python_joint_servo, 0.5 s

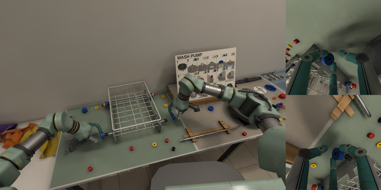R joints 81 19 -81 86 -129 109 101, 526 -38 922, -4 12 -99, -34 93 13, 36, tips 0 -25 147, 23 12 146, -24 13 147. L joints 78 82 -90 101 -90 71 88, 432 412 907, 19 -44 -88, -9 88 -46, 34, tips 0 25 147, 22 -12 147, -22 -13 146. Torso joints 365. Base. Camera 42 176 1571, 72 -3 -69, -6 -100 -2
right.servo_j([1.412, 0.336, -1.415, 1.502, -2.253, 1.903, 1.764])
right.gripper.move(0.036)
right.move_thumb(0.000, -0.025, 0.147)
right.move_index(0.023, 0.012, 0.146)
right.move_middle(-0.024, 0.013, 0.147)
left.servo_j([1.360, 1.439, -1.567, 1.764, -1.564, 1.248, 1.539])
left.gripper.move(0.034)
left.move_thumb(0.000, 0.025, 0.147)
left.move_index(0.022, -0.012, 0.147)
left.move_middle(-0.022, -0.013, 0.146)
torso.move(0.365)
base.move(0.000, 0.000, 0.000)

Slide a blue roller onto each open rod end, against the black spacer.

right.servo_j([1.315, 0.353, -1.319, 1.551, -2.261, 1.842, 1.947])
right.gripper.move(0.021)
right.move_index(0.014, 0.012, 0.144)
right.move_middle(-0.015, 0.011, 0.144)
left.servo_j([1.360, 1.439, -1.567, 1.762, -1.563, 1.248, 1.537])
left.gripper.move(0.019)
left.move_thumb(0.000, 0.025, 0.146)
left.move_index(0.012, -0.010, 0.143)
left.move_middle(-0.012, -0.012, 0.143)
